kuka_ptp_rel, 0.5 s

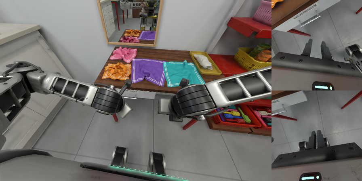R joints 96 35 -111 140 -120 81 109, 321 -102 792, 35 1 -94, 2 -100 0, 6. L joints 71 38 -96 140 39 -95 63, 338 103 771, 47 -1 -88, -55 -79 -28, 29. Torso joints 291. Base. Head 8 50. Camera 116 11 1160, 64 9 -77, 14 -99 0

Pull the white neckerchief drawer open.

R: PTP_REL {A1 -0.06, A2 -0.01, A3 -0.06, A4 -0.01, A5 -0.11, A6 -0.02, A7 0.03}
R: GRIP(8.0)
L: PTP_REL {A1 2.92, A2 -0.25, A3 -9.37, A4 -2.65, A5 -9.11, A6 3.41, A7 -13.72}
L: GRIP(31.6)
